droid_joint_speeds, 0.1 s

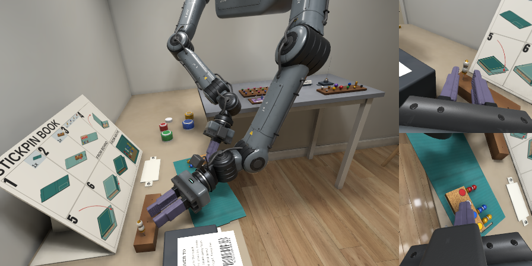R joints 43 -9 -112 64 3 -62 53, 414 192 36, 68 19 -70, 67 -54 50, 0. L joints 42 26 -112 39 49 -20 -85, 665 318 70, 98 -2 -18, -2 -100 0, 26. Torso joints 726. Base. Camera 748 651 453, -49 -73 -48, -80 59 -8

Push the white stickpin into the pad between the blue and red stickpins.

[0.00, 0.00, 0.00, 0.00, 0.00, 0.00, 0.00, 1.00, 0.02, -0.11, 0.05, -0.22, -0.14, 0.10, 0.12, 0.76, 0.000, 0.000, 0.000, 0.00]
